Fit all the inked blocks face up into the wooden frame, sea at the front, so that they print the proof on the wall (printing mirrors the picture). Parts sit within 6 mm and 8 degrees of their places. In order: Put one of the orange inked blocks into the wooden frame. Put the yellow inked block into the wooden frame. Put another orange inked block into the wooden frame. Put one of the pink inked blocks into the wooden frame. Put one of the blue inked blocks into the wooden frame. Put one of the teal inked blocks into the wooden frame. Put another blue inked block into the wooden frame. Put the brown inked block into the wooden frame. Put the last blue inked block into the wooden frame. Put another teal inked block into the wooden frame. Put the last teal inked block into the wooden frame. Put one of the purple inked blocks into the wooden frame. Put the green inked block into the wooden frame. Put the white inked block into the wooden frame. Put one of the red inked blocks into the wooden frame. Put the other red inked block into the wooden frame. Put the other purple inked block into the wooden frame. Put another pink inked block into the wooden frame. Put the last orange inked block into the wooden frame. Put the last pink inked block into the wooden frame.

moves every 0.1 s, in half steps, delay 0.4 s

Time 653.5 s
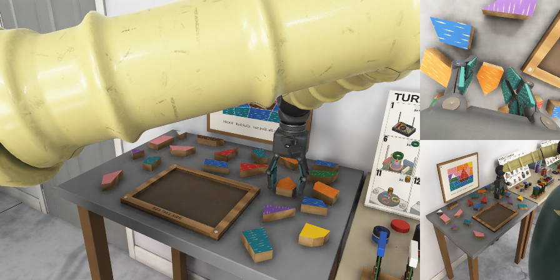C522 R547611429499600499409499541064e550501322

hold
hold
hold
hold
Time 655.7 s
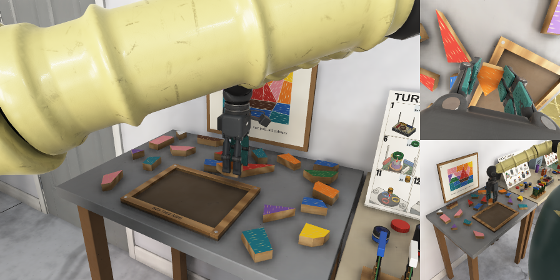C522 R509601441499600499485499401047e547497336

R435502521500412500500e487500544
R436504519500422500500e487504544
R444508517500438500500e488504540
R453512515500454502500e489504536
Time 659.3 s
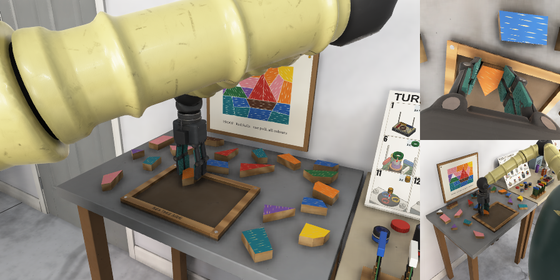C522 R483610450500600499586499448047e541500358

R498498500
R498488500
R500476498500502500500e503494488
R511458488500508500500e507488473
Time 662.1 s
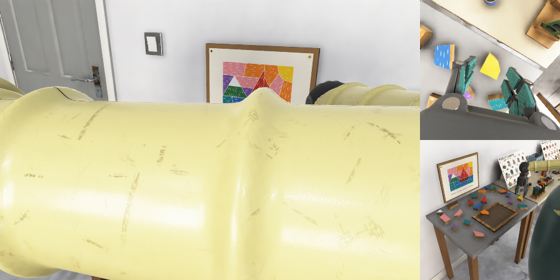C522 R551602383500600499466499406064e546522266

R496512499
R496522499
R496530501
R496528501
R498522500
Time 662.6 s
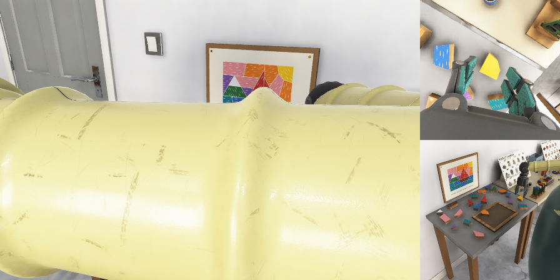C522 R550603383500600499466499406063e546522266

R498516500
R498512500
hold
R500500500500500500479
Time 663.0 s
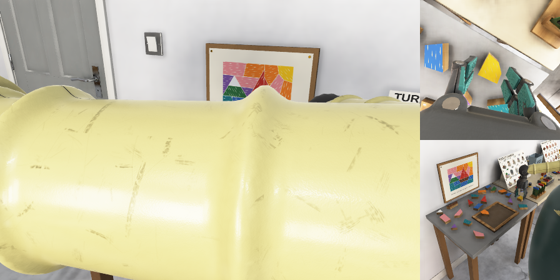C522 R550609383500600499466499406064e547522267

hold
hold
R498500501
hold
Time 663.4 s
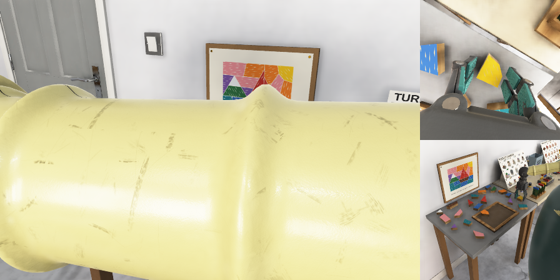C522 R550611383500600499466499406064e547522268

hold
R498500500500500500495
hold
hold
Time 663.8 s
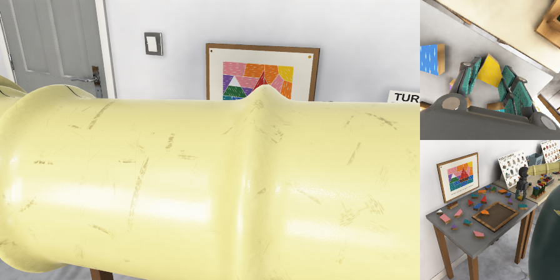C522 R550611383500600499466499406047e547522268

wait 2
R498488500
R498476501
R487458511
R473448526
R447460549e513470548
R423480569e518456577
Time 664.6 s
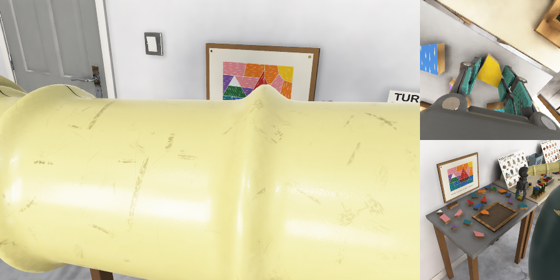C522 R550609383500600499466499406047e546522267

R412492581e519450597
R411496583
R409498583501498502500
R410500581e505460614
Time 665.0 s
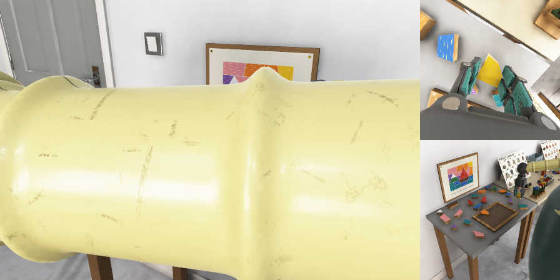C522 R539601393500600499466499406047e549516277

R409498583e498462615
R409498585e493468618
R409498583e487470620
R409500583e480472621
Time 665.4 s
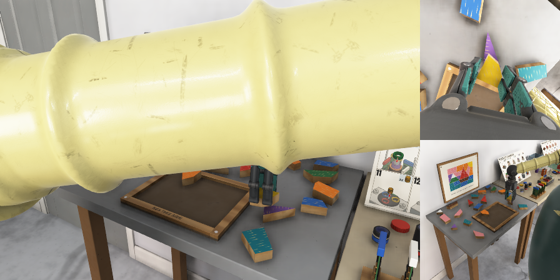C522 R522601409500600498466498406047e551505302

R409500583502498500500e474478619
R411498583e472486615
R412498581e466486613
R415500578e461488608
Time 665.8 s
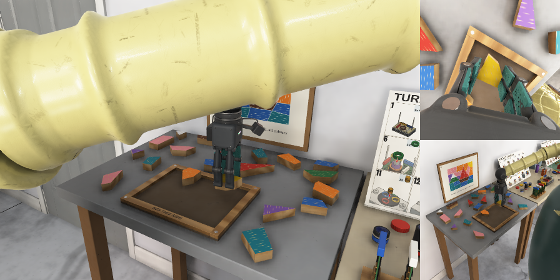C522 R500601429500600498466498406047e548497329

R427502569e463494592
R441504553e470500571
R465506533e481502543
R484506517e490504522
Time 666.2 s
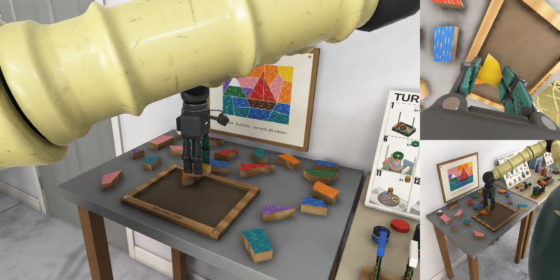C522 R481601446500600498467498406047e540494355

R494504509
R497502505
R497502503
hold
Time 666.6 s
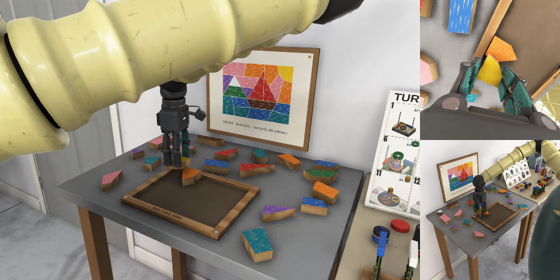C522 R472602454500600498467498406047e535494366

hold
hold
hold
R498500501
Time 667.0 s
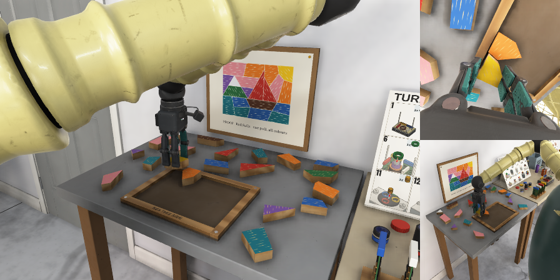C522 R471602455499600499467499406047e535494367

R499502504
R499504504
R500506502
R500506500
R500506500
R500506500
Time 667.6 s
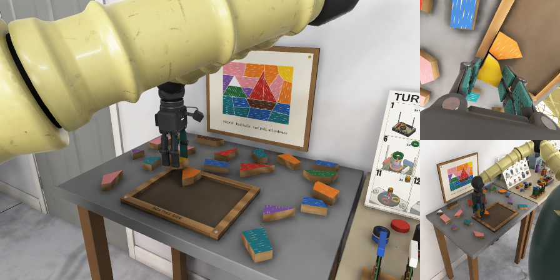C522 R471603456500600499467499406047e535495367

R500508498
R501510496
R503510497
R502510499
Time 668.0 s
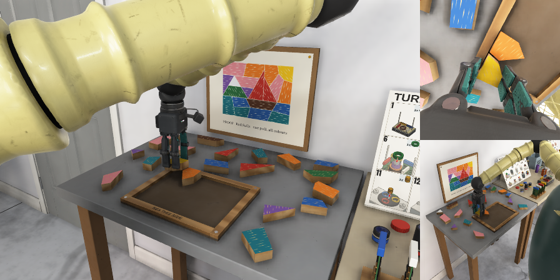C522 R471604456499600499467499406047e535495368

R500510500
R498510500
R498510500e501510502
R500508500e502510500
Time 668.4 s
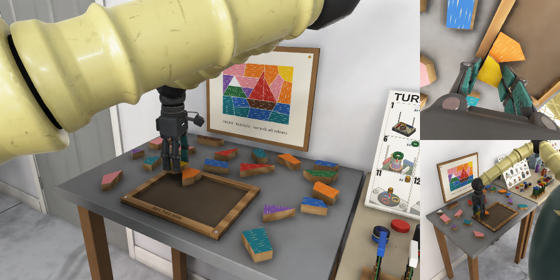C522 R472607455499600499467499406047e535496368

hold
hold
hold
R498500500
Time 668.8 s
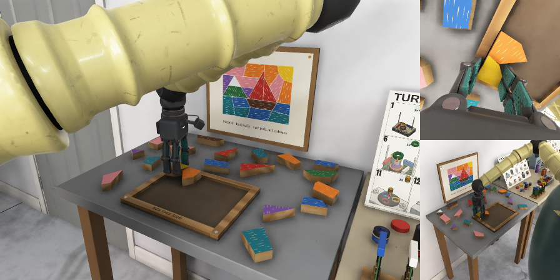C522 R472609455500600499467499406047e535498368

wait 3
R500500502500502500500
R501502502
hold
R500500500500500500514
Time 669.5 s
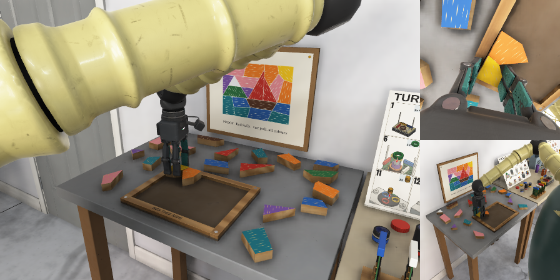C522 R472609455499600499467499406047e535498368

R500500500500500500508
hold
hold
hold
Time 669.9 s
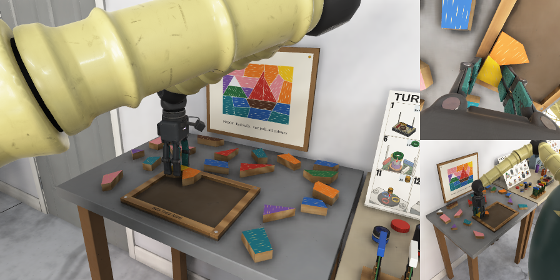C522 R472610455499600499466499406048e535498368

hold
hold
hold
R500498500
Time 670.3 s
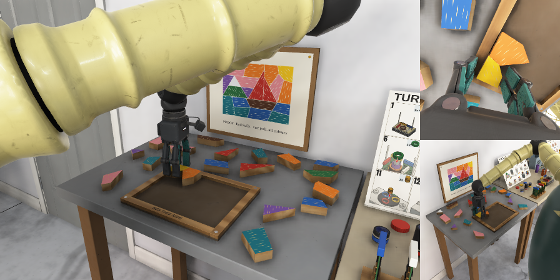C522 R472610455499600499466499406057e535498368

R500488500
R500476500
R510460502500504500500
R527448507500508500504e506482477
R560454515500512498500e514492467
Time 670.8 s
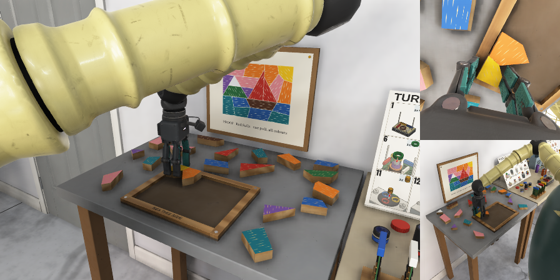C522 R472608455499600499466499406055e535497368

R590472520500518500500e517500465
R607488525500524500500e516506469
R613496528500526500500e515514475
R615498528500528500500e511514482
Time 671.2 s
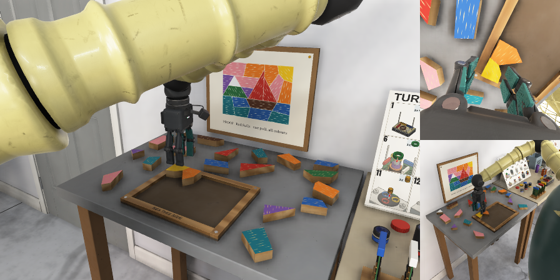C522 R482599458500600499459499409059e537494363

R615498526500530498500e509514488
R613500526500530498500
R615500526500530498500
R615500526500530498500e503518505
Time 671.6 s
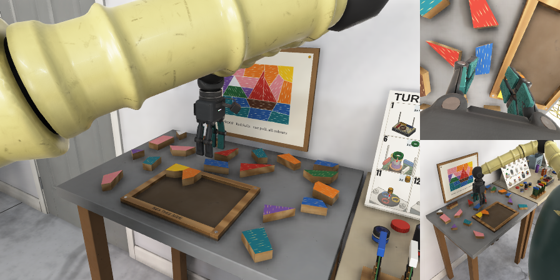C522 R504598463499600499444499417059e540496357

R613498528500528498500
R609500527500524498500
R603502526500522498500
R587508522501516496500e497524520
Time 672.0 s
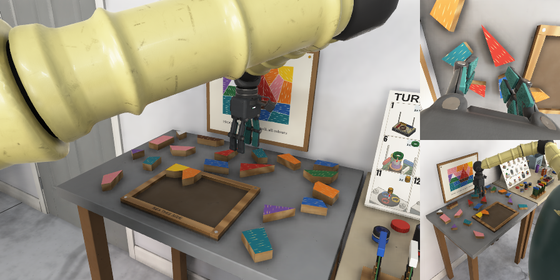C522 R529598469499600499426498432059e541500357

R568512517501510496500
R543514511500506498500
R519514507
R505510503
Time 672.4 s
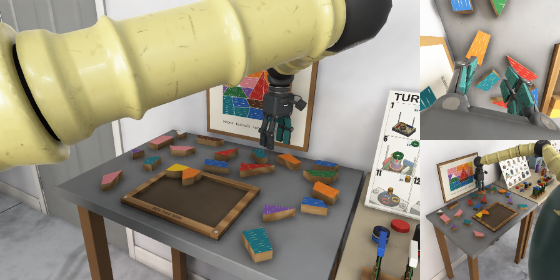C522 R552599474499600499416498445059e540504361

hold
hold
hold
hold
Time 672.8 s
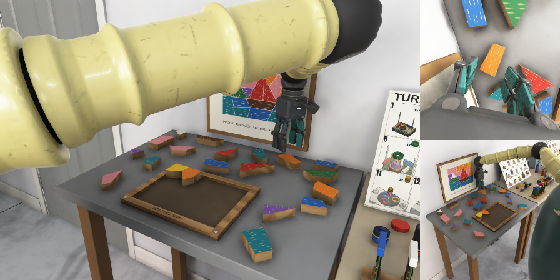C522 R558602476499600499415499447059e540507364

R498506500
R500514500
R500524500
R500532500
R498530500
R498522500
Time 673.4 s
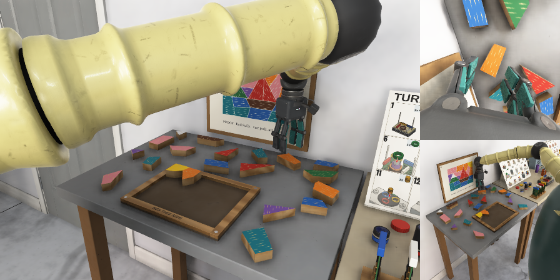C522 R559603476500600499415499447059e540508364

R498516500500500498500
R500512500e502512499
hold
R498502500500500500478
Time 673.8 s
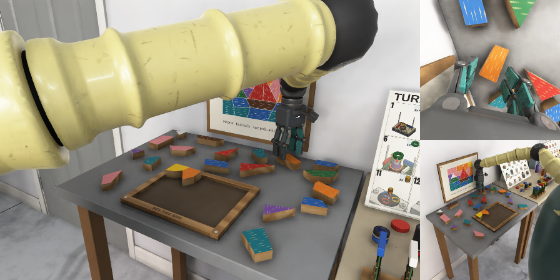C522 R559610476500600499415499447059e540510365

hold
hold
hold
hold
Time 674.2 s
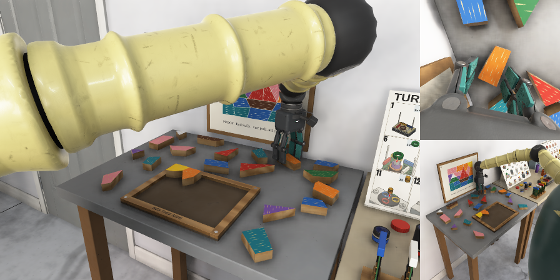C522 R559611476500600499415500447059e540512365

R500498500
hold
hold
R498488500
R496474499
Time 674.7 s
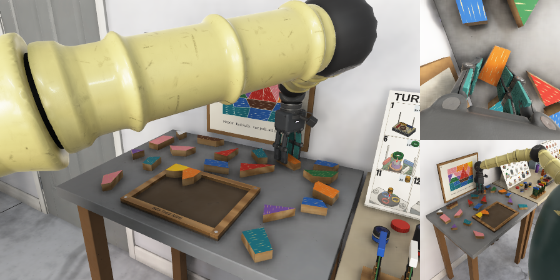C522 R559611476500600499415500447042e540512365

R485456494500496500500
R466448487500488500500
R436458476500472500500e510474467
R411478468500456502500
R396494462498440501500
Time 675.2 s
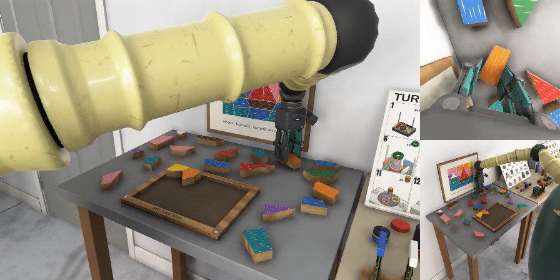C522 R558606475500600499416500446042e540509363

R387498458498426501500e508484467
R381500456498416501500e510494469
R384498455500410502500e508496475
R385500455498406501500e504496484
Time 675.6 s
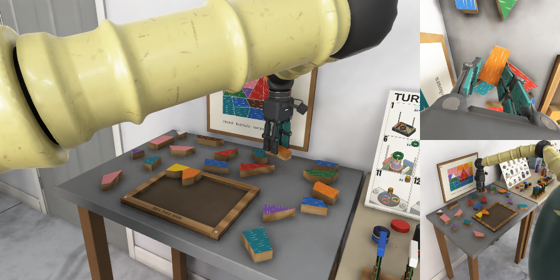C522 R540601469501600500437500422042e542503355

R385502457498406501500e502500492
R384502459498406501500e500500498
R385500457500408502500e500498502
R384500455500410502500e496496509
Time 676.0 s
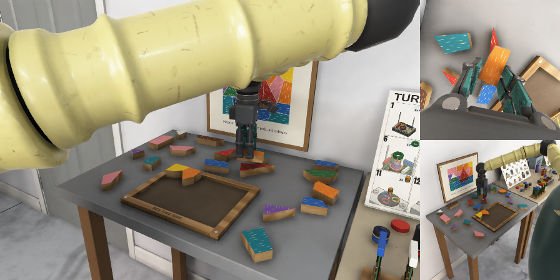C522 R518600460501600500490500401042e544501350

R383500457498416501500e493496519
R390502460498428501500e489494526
R401504465500442502500e489496526
R417504469500456502500e489500526
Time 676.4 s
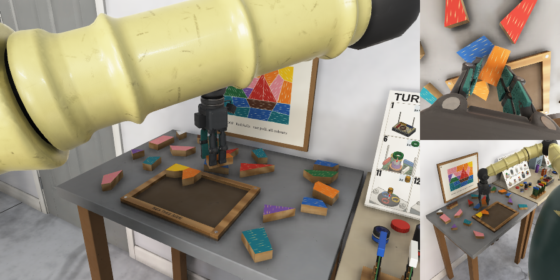C522 R493600450500600500557500418042e544500350

R434506475500470502500e490500524
R456506485500484502500e494500517
R477506492500494500500e498502510
R491506496
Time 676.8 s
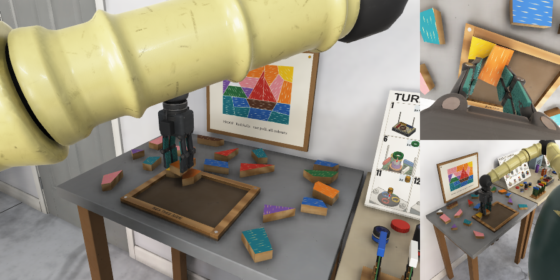C522 R468601441500600500591500459042e541499356

R495504497
R496502499
R496500501
hold
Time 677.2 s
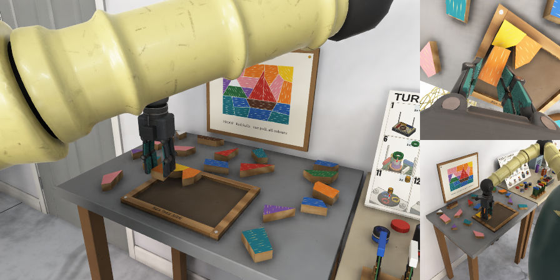C522 R462602438500600500594500466042e540499359

hold
hold
R498500500500498500500
R498502500
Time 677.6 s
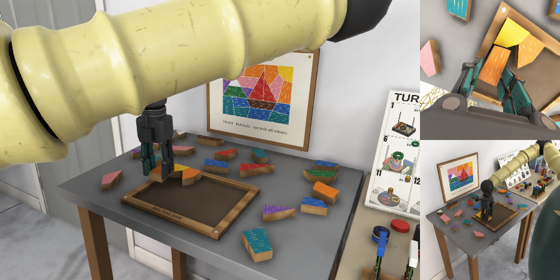C522 R461602438499600500594500466042e540499359

R498504500500498500500
R498504500
R500506500
R500506500
R500506500
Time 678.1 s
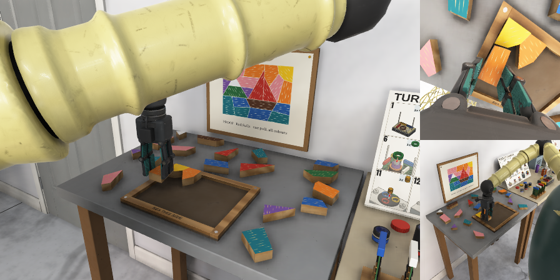C522 R461603438499600500594500467042e540499359

R500508500
R500510502
R500510502
R500510500
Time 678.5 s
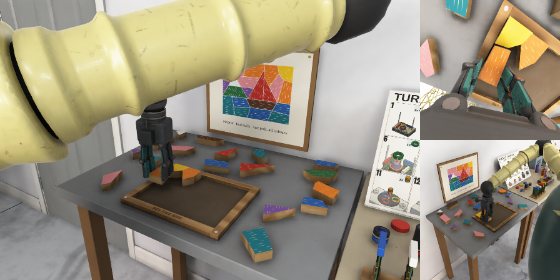C522 R461605438499600500594501467042e540500360

R498510500
R498510500
R500510500
R500508500e502512500
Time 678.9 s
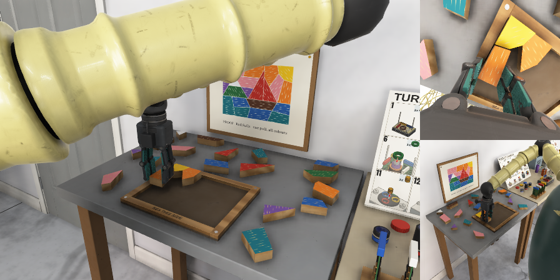C522 R461607438499600500594501467042e540501361

hold
hold
hold
hold
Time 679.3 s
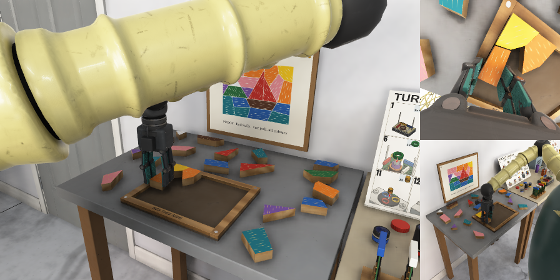C522 R461609438499600500594500467042e540502361

hold
R498500500
hold
R498500501
R498502501500500500515
R500500500500500500508
R500500500
